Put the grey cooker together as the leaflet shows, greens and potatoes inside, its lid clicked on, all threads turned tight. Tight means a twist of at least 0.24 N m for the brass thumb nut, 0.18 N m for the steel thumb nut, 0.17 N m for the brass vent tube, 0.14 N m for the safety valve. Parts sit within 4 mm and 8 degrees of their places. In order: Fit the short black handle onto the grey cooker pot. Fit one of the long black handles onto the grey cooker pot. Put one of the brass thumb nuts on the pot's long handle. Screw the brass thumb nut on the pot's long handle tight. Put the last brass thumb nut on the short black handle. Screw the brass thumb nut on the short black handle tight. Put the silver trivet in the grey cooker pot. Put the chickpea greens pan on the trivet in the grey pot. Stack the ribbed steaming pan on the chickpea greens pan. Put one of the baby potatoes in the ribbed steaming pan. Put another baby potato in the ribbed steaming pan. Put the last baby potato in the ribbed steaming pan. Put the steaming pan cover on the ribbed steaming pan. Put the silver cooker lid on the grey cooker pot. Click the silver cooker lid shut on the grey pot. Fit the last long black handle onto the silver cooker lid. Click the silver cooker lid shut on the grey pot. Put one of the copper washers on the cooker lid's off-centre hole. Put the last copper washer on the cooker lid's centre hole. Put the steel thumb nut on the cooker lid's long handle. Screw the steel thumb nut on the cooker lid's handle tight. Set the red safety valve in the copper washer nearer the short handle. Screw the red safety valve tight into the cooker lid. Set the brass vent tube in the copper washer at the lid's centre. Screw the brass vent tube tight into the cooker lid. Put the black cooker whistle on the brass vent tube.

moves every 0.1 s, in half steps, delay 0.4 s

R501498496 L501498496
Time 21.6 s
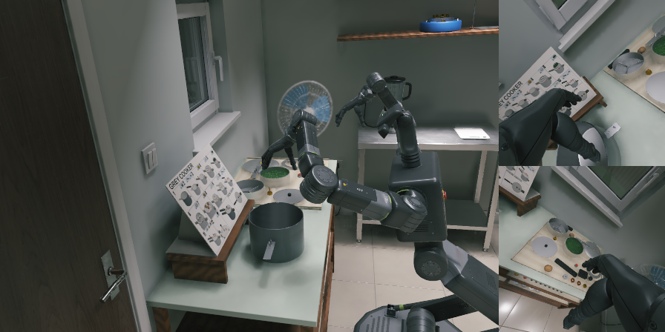C522 R609643707500600500407500536096t515488623i521606624m504606625r487607622l472604602e678651726 L520654619500600500593500464096t515512623i521394624m504394625r487393622l472396602e547637538

hold
Ri501500500r500489501l500498501
Ri502500500m501500500r500458494l502476507 L502498498
R502496498i502500500m502500500r502437467l506446496
Rm502500500r503450448l507439468
Rl505462455
Rl501489465
Rl500500486
Ri500498501r500501495l500501494
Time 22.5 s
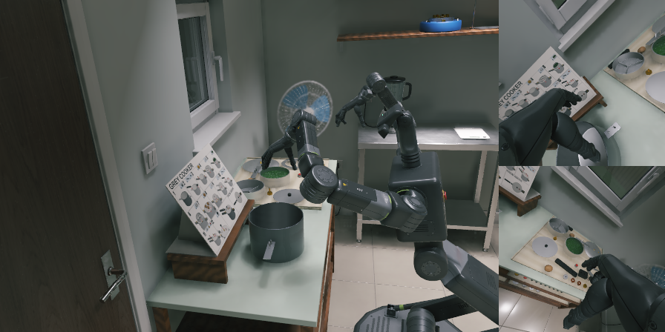C522 R609643707500600500407500536096t515488623i523605624m505606625r488562613l474576609e678651726 L520654619500600500593500464096t515512623i521394624m504394625r487393622l472396602e547637538

R495506503t500506501i500491501m500494500
R488520515t500511501i500486501m500488500
R478540531500498500500t500511501i501488500m500488500r500500499e499538510
R468556546500496500500t500512500i501490500m500488500
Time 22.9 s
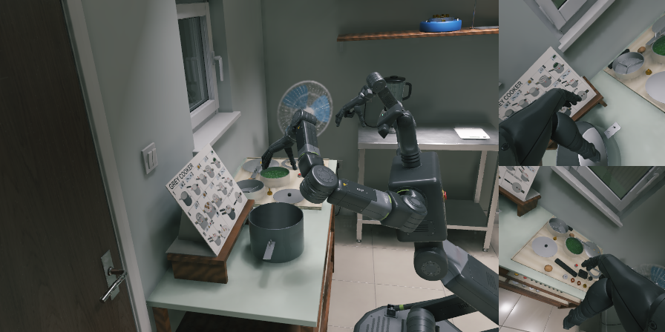C522 R609643708500600500407500536096t515488623i523606624m506606625r490540571l478538563e678651726 L521654619500600500593500464096t515512623i521394624m504394625r487393622l472396602e547637538

R458572557500496500500t500507500i500496500m500490500
R453574562502496502500t500506500i500496500m500495500
R453578564502494502500t500502500i499500500m501500500
R453578564t500513500i500494500m500496499r500500498l500501498
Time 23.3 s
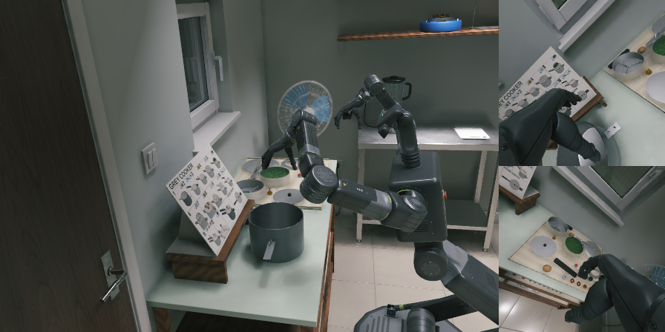C522 R606647711500600500407500536081t515498624i523592626m506596625r490541566l478539560e678654727 L521654619500600500593500464096t515512623i521394624m504394625r487393622l472396602e547637538

R453580562500496500500t500503500i500499500m500498500r500499500l501500500
R453580564500496500500t500510500i500495500m500494500r500500499l501500499
R451578564502494502500t500496500i500502500m500500501r500500501l500500501
R451578566502494502500m500501500
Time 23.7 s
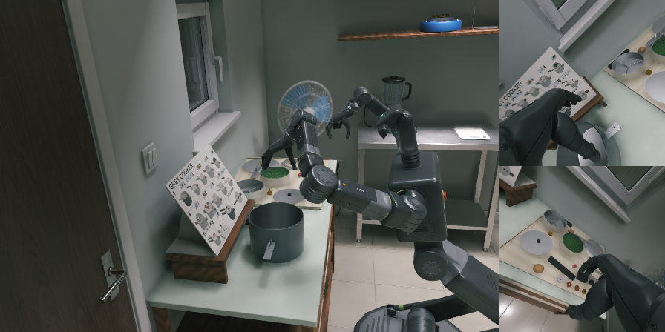C522 R597663724500600500405500532066t515506624i524587626m506588625r490540566l478539560e680662728 L521654620500600500593500464096t515512623i521394624m504394625r487393622l472396602e547637538

R451580564
R451580564502496502500
R451578564502494502500
R451578564e456496508
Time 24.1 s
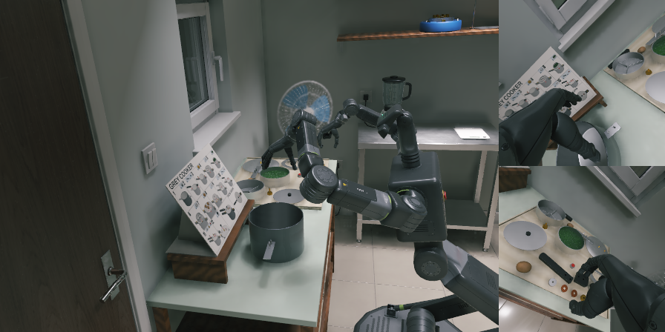C522 R587679737500600499404501529054t515514625i523583626m506583625r490540565l479539559e679666729 L520654620500600500593500464096t515512623i521394624m504394625r487393622l472396602e547637538

R453576564502496500500e451492505
R455572561502496502500
R461558549502496502500
R473542535
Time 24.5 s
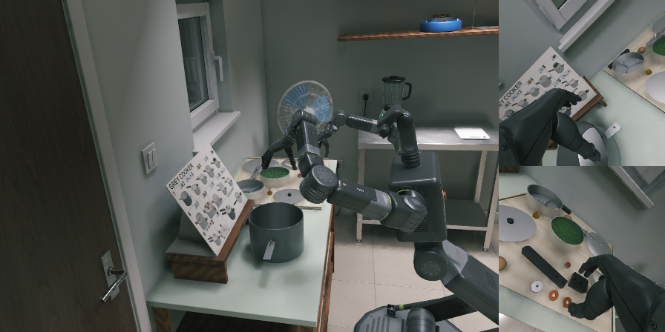C522 R576696751500600499403500525062t515509624i524585626m506585625r490540566l478539560e674666730 L520654620500600500593500464096t515512623i521394624m504394625r487393622l472396602e547637538

R483520518
hold
hold
hold
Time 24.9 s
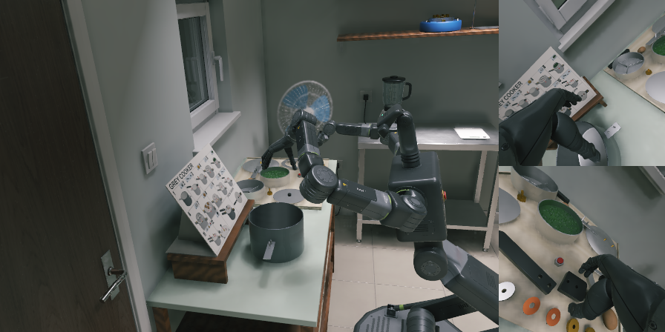C522 R567712764501600500403501523062t515509624i524585626m506585625r490540566l478539560e663666731 L520654620500600500593500464096t515512623i521394624m504394625r487393622l472396602e547637538

R500496498
hold
hold
hold
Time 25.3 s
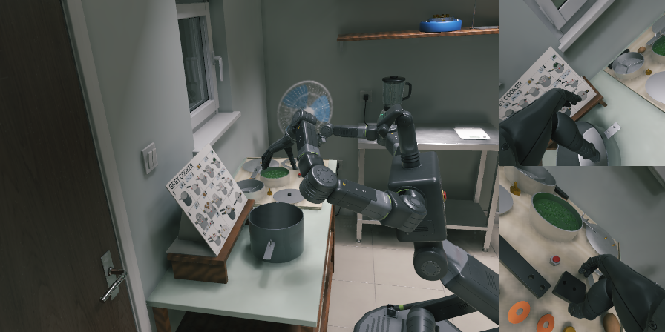C522 R565715766500600500403500522062t515509624i524585626m506585625r490540566l478539560e660666731 L521654619500600500593500464096t515512623i521394624m504394625r487393622l472396602e547637538

hold
hold
hold
R503494496
hold
R503494496
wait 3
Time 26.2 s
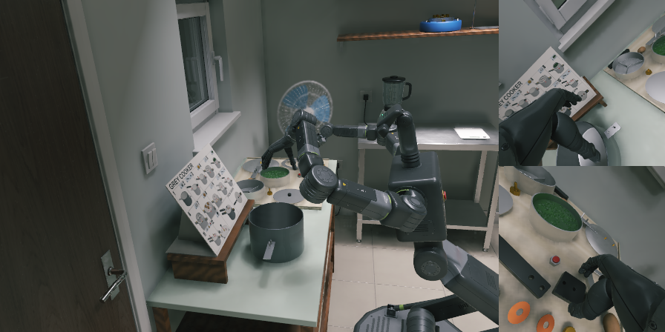C522 R565715766500600500403500522062t515509624i524585626m506585625r490540566l478539560e660666731 L520654620500600500593500464096t515512623i521394624m504394625r487393622l472396602e547637538

R501500496
R501504496
R501508496
R502508498
R502508498
R500508498
R501508496
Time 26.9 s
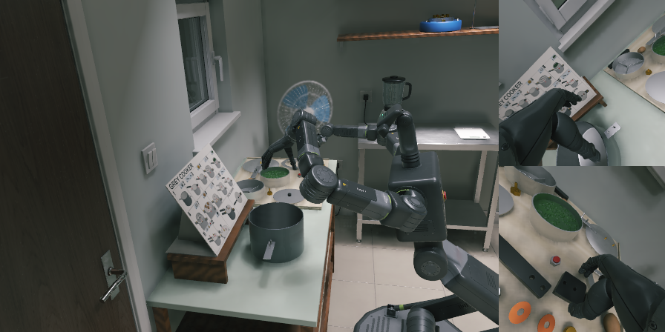C522 R565715766500600500403500522062t515509624i524585626m506585625r490540566l478539560e660667731 L521654620500600500593500464096t515512623i521394624m504394625r487393622l472396602e547637538

R501506496
R502506498
R502508498
R500508498
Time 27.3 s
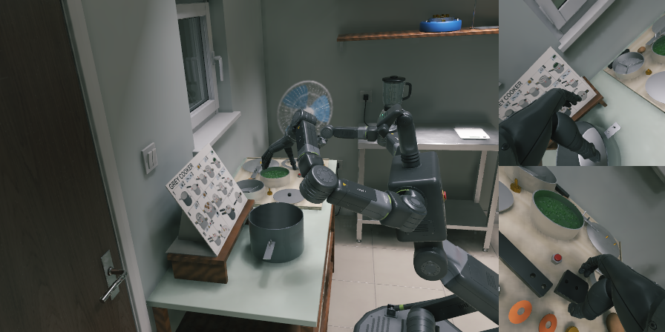C522 R565717766500600500403500522062t515509624i524585626m506585625r490540566l478539560e660667731 L521654620500600500593500464096t515512623i521394624m504394625r487393622l472396602e547637538

R501506496
R501502496
hold
hold
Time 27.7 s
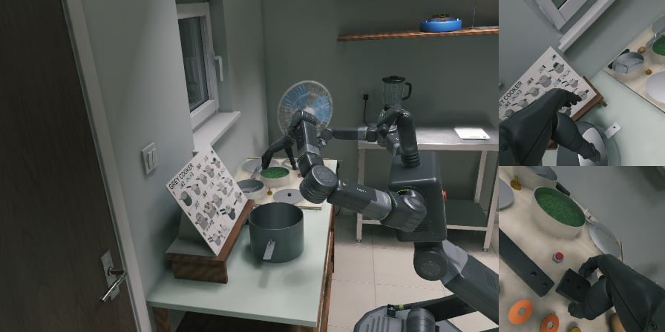C522 R565720766500600500403500522062t515509624i524585626m506585625r490540566l478539560e660668731 L521654620500600500593500464096t515512623i521394624m504394625r487393622l472396602e547637538

Rt500505500i500496500m500495500
Rt500511500i500490500m500489500
Rt500503500i500499500m500499500
Rt500509499i500496499m500496499r500500498l501500498
Rt501517497i499493499m500493498r500500497
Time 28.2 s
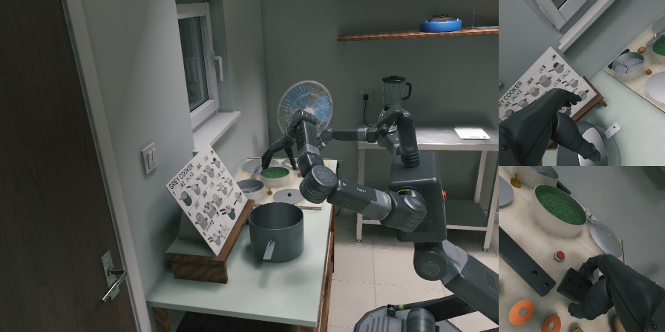C522 R565721766500600500403500522062t515509624i524585626m506585625r490540566l478539560e660668731 L521654620500600500593500464096t515512623i521394624m504394625r487393622l472396602e547637538

Rt501522496i499489499m500489498l501500497
Rr500500497
Rt501521496i499488499m499488498r500500497l501500497
Rr500500497
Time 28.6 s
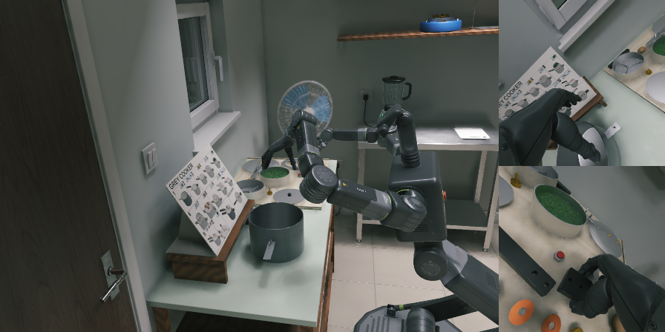C522 R565721766500600500403500522049t515516624i524580625m506580625r490540565l479539559e660668731 L520654620500600500593500464096t515512623i521394624m504394625r487393622l472396602e547637538

Rt502521496r500500497l500500498
Rr500500497l500500498
L501498494
R500480498i500490498r500501498l500501498 L502500482500498500500
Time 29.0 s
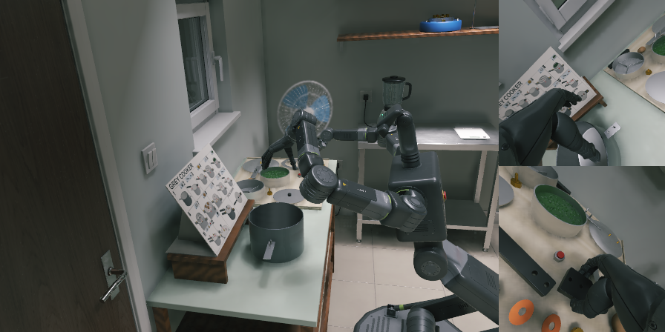C522 R565721766500600500403500522047t515517624i523579626m506579625r490540561l479539555e660668731 L521654620500600500593500464096t515512623i521394624m504394625r487393622l472396602e547637538

R499462494 L505502466500496500500
R492444471 L508504441500494500500
R485440444r499501499l500501499 L511508419502492500500
R477450418e496480499 L511510403502492500500
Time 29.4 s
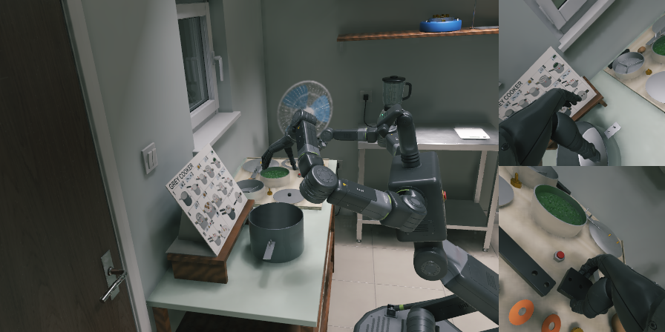C522 R565721766500600500403500522047t515517624i523578626m506578625r491540558l479539553e660668731 L520654619500600500593500464096t515512623i521394624m504394625r487393622l472396602e547637537

R471466401e492482499 L510510396500490500500
R468478393500498500500r500501499l500501499e488482498 L510510396498490500500
R468482393 L512512397498488500500
R468480395 L513510401500490500500
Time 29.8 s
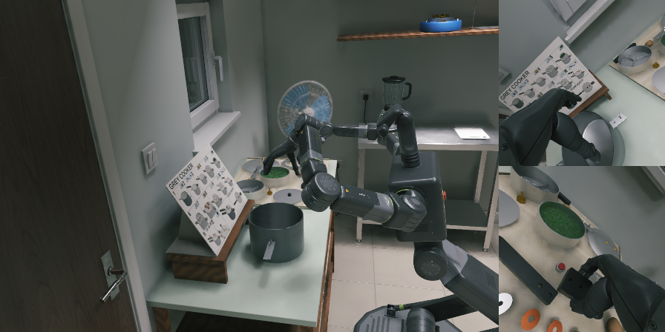C522 R563711759499600500403499522047t515517624i524578625m506578625r490541557l479541552e661666731 L522655606500600501595500469096t515512623i521394624m504394625r487393622l472396602e547640528

R466480392 L512510409500490498500
R466480392 L507506430
R466480390e454476494 L504504452498496500500
R468482393498498500500e447472489 L503500476e512500484
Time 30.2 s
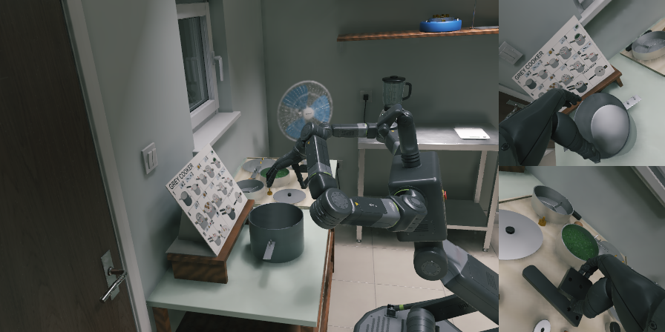C522 R556706737500600500402499522047t515517624i524578625m506578625r490542556l478542551e659662730 L524658585499600500597501476096t515512623i521394624m504394625r487393622l472396602e551644510

R468482395e441472486 L503498490500498500500
R468478393e436470481
R468482393
R468480393
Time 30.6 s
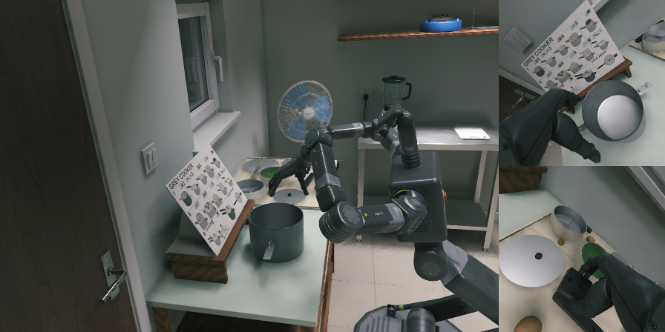C522 R549703715500600500402499522047t515517624i524578625m506578625r490542556l478542551e651659729 L526660573500600500598500480096t515512623i521394624m504394625r487393622l472396602e557649499

R468482393
R468480393e427466460
R468480393 L502498500
R468480393t500522496i499490499r500501500
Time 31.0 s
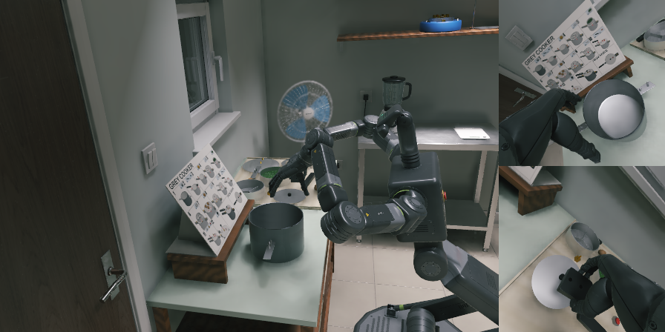C522 R542699693500600500402500521047t515517624i524578625m506578625r490542556l478542551e639653726 L526660572500600500598500481096t515512623i521394624m504394625r487393622l472396602e558649498

R468482395
R468480397e428474436
R468480395e431470428
R468480393
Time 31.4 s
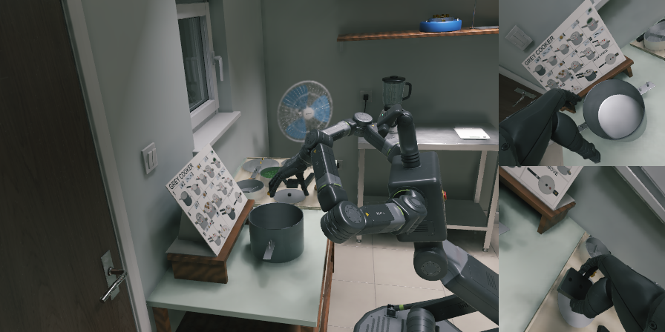C522 R536696671500600500402500521047t515517624i524578625m506578625r490542556l478542551e624647718 L526660572500600500598500481096t515512623i521394624m504394625r487393622l472396602e558648498

R470480395
R471480399
R474482410500498502500
R479486429e464488435
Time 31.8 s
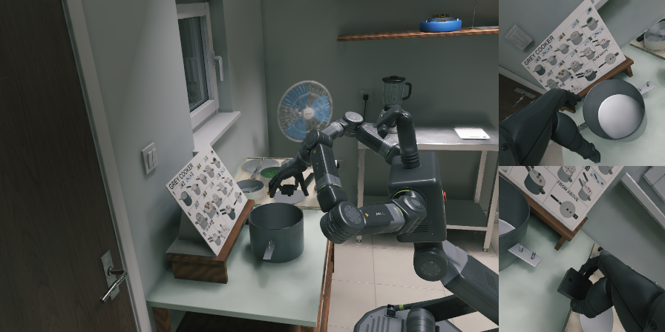C522 R528693649500600500402500521047t514517624i523578625m506578625r490543556l478542551e609642705 L526660572500600500598500481096t515512623i521394624m504394625r487393622l472396602e558649498

R486490452e476492452
R495492477
R501496494t502522496m500489497
R502496500
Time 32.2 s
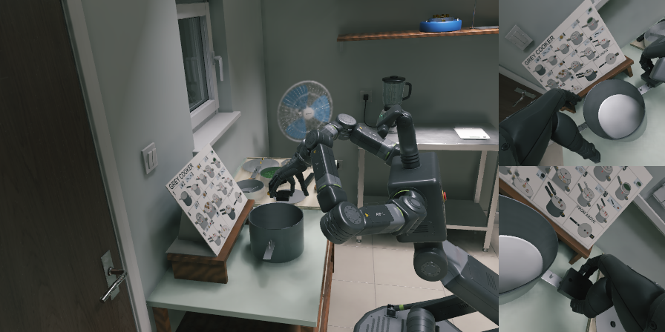C522 R522689629500600500402500520047t514517624i523578625m506578625r490543556l478542551e597639689 L526660572500600500598500481096t515512623i521394624m504394625r487393622l472396602e558649498

hold
hold
hold
hold
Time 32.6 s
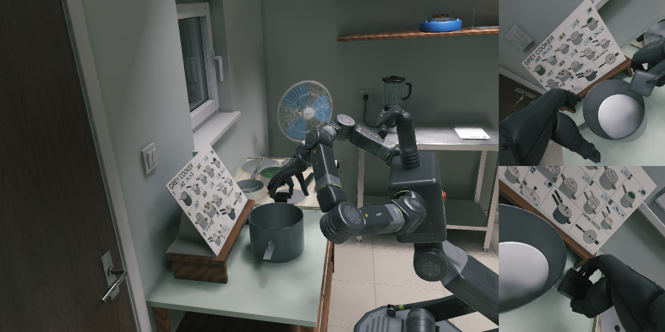C522 R521688624500600500402500520047t514517624i523578625m506578625r490543556l478542551e594638683 L526660572500600500598500481096t515512623i521394624m504394625r487393622l472396602e557649498

R503500505 L504496503
hold
L506496501
hold
R504496501
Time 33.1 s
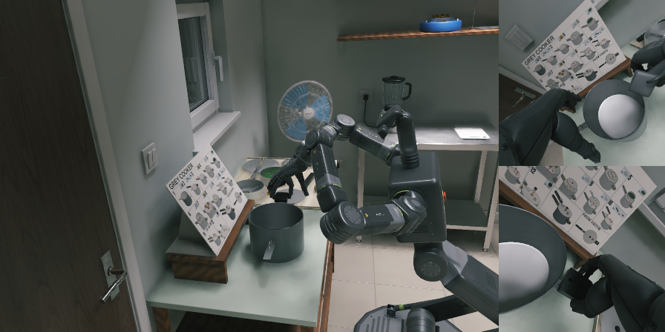C522 R521688624499600500402499520047t514517624i523578625m506578625r490543556l478542551e594638683 L526660572500600500598500481096t515512623i521394624m504394625r487393622l472396602e557649498

hold
hold
hold
hold
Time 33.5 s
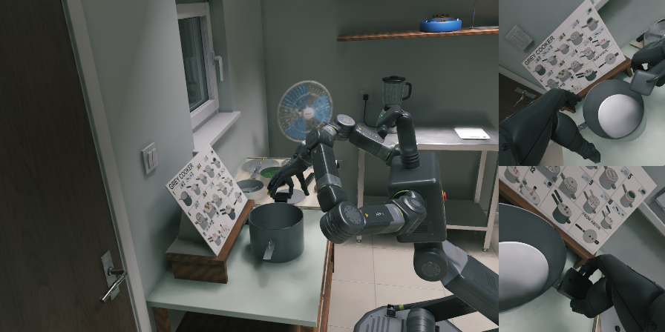C522 R521689625499600500402499520047t514517624i523578625m506578625r490543556l478542551e595638683 L526660572500600500598500481096t515512623i521394624m504394625r487393622l472396602e557649498

hold
Rt503522495
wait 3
R502500500
R500502498500502502500
R501506496501502504500
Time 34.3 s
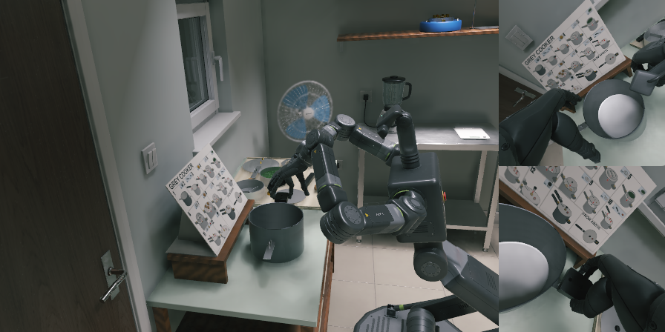C522 R521689625499600500402499520046t516517624i523579625m506578625r490543556l478542551e595638683 L526660572500600500598500481096t515512623i521394624m504394625r487393622l472396602e557649498

R501506494
R503508496
R502508500500500502500
R502510502t500521495m500489497
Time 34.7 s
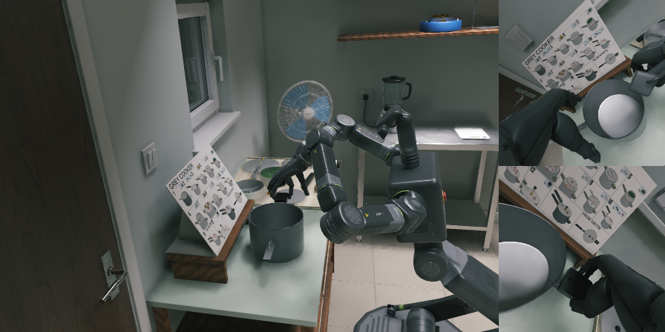C522 R521689625499600500402499521046t516517624i523579625m506578625r490543556l478542551e594638683 L526660572500600500598500481096t515512623i521394624m504394625r487393622l472396602e558649498

R502508502
R502508502
R504508501
R504510501
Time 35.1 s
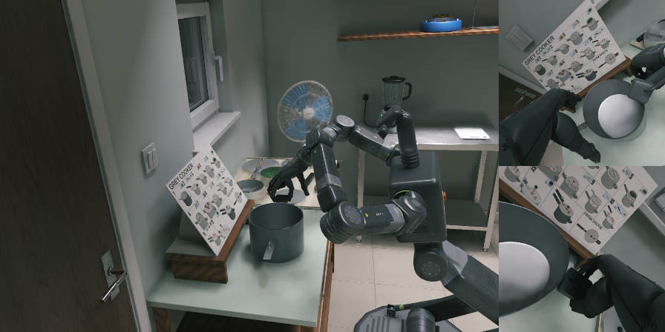C522 R520691623497600500402497521046t516517624i523579625m506578625r490543556l478542551e594639682 L526660572500600500598500481096t515512623i521394624m504394625r487393622l472396602e558649498

R502508500
R502508502
R502508500
R504510501
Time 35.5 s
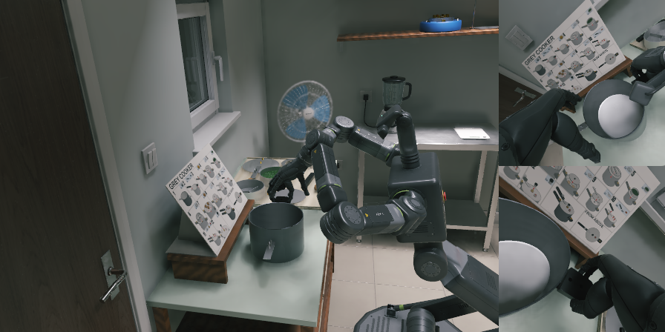C522 R520693624497600500402497521047t515517624i523579625m506578625r490543556l478542551e593640683 L526660572500600500598500481096t515512623i521394624m504394625r487393622l472396602e557649498

R502508500
R502508502
R502508500
R504506501
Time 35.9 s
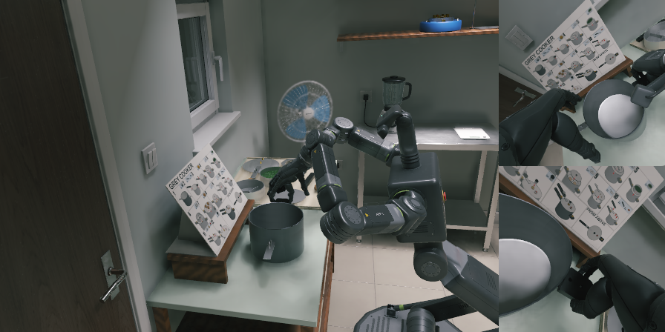C522 R520696624497600500402497521047t515517624i523578625m506578625r490543556l478542551e593641683 L526660572500600500598500481096t515512623i521394624m504394625r487393622l472396602e558649498

hold
hold
hold
Lr500501500
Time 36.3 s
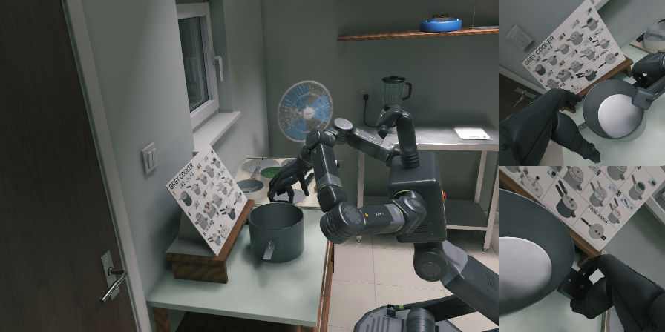C522 R520698624497600500402497521047t515517624i523578625m506578625r490543556l478542551e592642683 L526660572500600500598500481096t515512623i521394624m504394625r487393622l472396602e557649498

Rt502521496 Li501500500m501500500r500518501l500505503
Li502500500r501548490l503533506
Li502500500m502500500r502562461l507560489
Lr502543450l507557460
Lr501517459l502529455
Lr501503484l500505470
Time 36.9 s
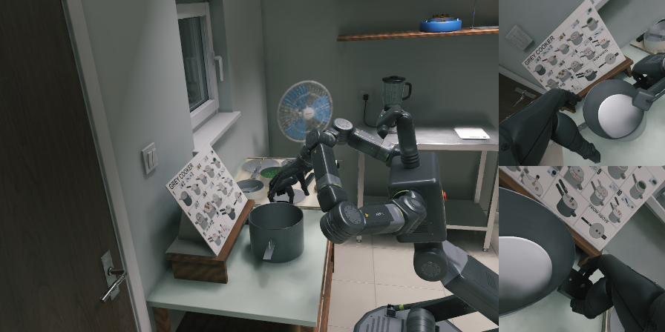C522 R520698624497600500402497521047t515517624i523578625m506578625r490543556l478542551e592643683 L526660572500600500598500481096t515512623i521394624m504394625r488398622l472397603e557649498

Lr500500497l500498489
Rt502517497i499492499m500491498 Lr500500498
Rt501507499i500497499m500496499 Lr500499496l501500498
Rt500499500i500501500m500501500 Lr500500498
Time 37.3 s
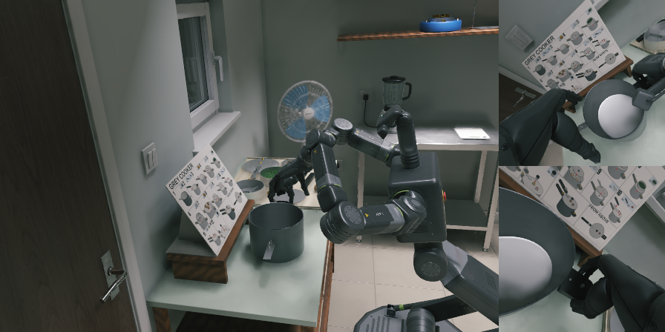C522 R520698624497600500402497521047t515517624i523578625m506578625r490543556l478542551e592643683 L526660572500600500598500481096t515512623i523394624m506394625r490459574l478463571e557649498

Rt500499500i500501500m500501500 Lr500500498
Rt500498500i500502500m500502500
Rt500498500i500502500m500502500
Rt500494500i500505500m500505500r500500501l500500501
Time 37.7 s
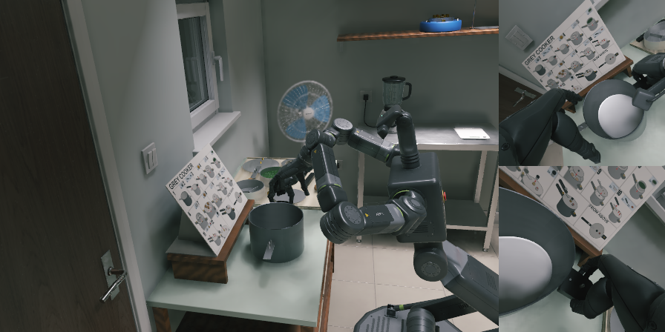C522 R520698624497600500402497521047t515516624i523579625m506579625r490543556l478542551e592643683 L526660572500600500598500481096t515512623i523394624m506394625r490460568l478461560e557649498

Rt500493500i500505500m500506500r500497503l500498504
R502498502t500495500m500504500r500498506l500499503
Ri500501500m500501500r500499504l500499504
R502496502r500500503
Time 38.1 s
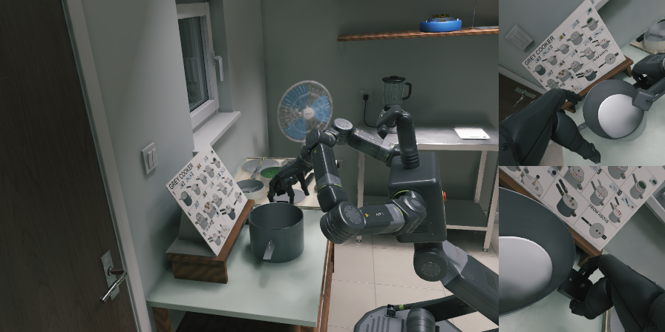C522 R520698624497600500402497521052t515514624i524581625m506581625r490543556l478542551e592643683 L526660572500600500598500481096t515512623i523394624m506394625r490460566l479461559e557649498

R504482503r500500502l501498504
R505466505r500500502e506482497
R518448519500502500500r500500502l501499503e520472513
R533440539500506500500r500500502e532468529
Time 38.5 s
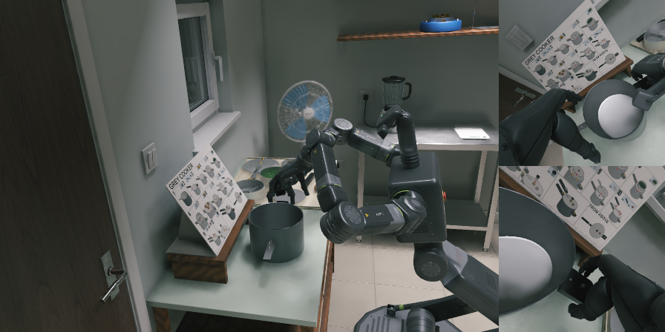C522 R520699624497600500402497521063t515508624i524586625m507586625r490541561l478541554e592643683 L526660572500600500598500481096t515512623i523394624m506394625r490460566l479461559e557649498

R550452563500508500500r500500502e545476553
R560472579500510500500e555486568
R567480588500510498500e563492573
R567482586500510498500e567494570 L502498502
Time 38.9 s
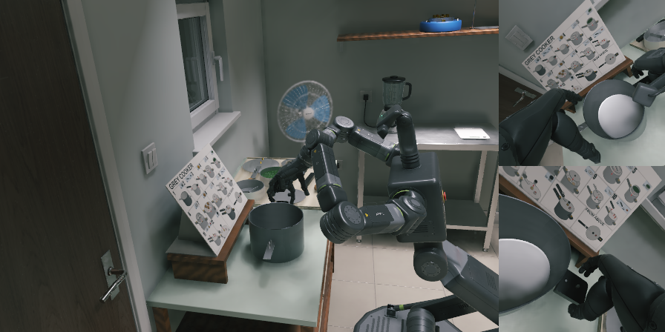C522 R521693625497600500402497521063t515507624i524586625m507586625r490541564l479539558e594639684 L526659572500600500598500481096t515512623i523394624m506394625r490460566l479461559e558648498

R567484586500510498500e572496566
R567484586500510498500e574504565
R569484588500510498500e578508561
R569484588500510498500e583512558
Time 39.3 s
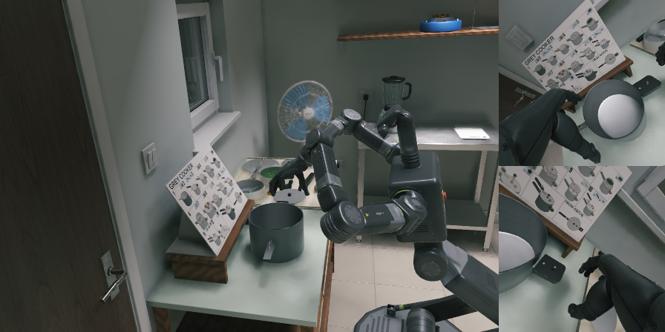C522 R533686640497600500404497528063t515507624i524586625m507586625r490541565l479539559e606635697 L526660572500600500598500481096t515512623i523394624m506394625r490460566l479461559e558648498

R569484586498510498500e586514552
R569482586501510496500e588518548
R567482586500510498500e587524542
R565484584500510498500e586528536
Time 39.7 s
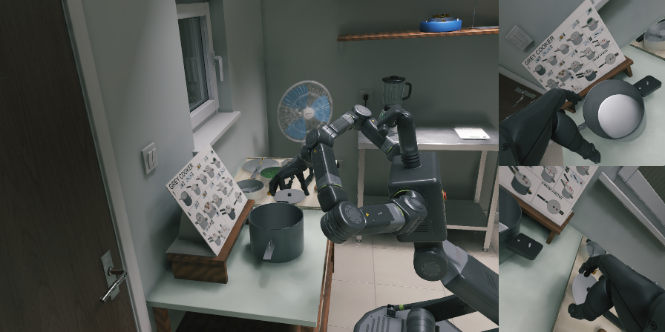C522 R546683658498600501406497534063t515507624i524586625m507586625r490541565l479539559e621636711 L526660572500600500598500481096t515512623i523394624m506394625r490460566l479461559e558648498

R562484579500510498500
R558486575500510498500
R547488557500508498500
R533490539
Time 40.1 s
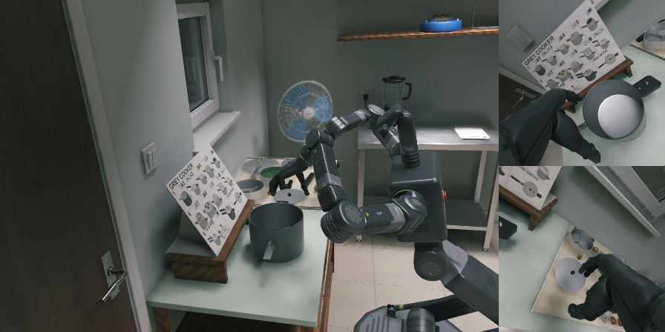C522 R560680676499600500409499541063t515507624i524586625m507586625r490541565l479539559e640640721 L526660572500600500598500481096t515512623i523394624m506394625r490460566l479461559e558648498

R518494519
hold
hold
hold
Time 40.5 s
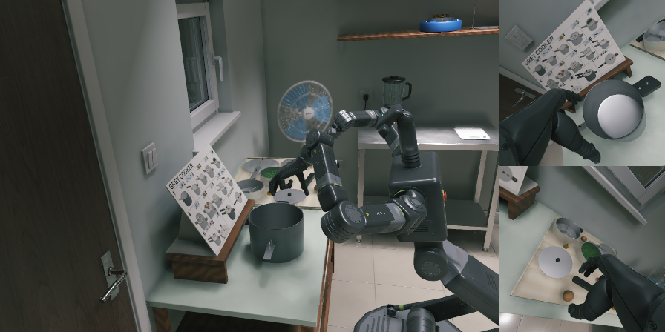C522 R571677691499600500412500547063t515507624i524586625m507586625r490541565l479539559e655646726 L526659572500600500598500481096t515512623i523394624m506394625r490460566l479461559e558648498

hold
hold
R500498498
hold
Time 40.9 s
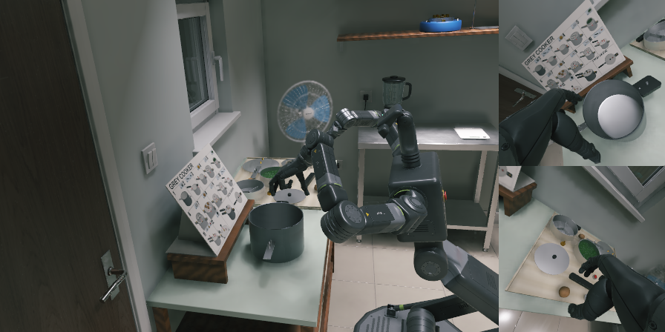C522 R573677693500600500412500547063t515507624i524586625m507586625r490541565l479539559e657648727 L526659572500600500598500481096t515512623i523394624m506394625r490460566l479461559e558648498

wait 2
B501498498
B505492493
B510482486
B516472477
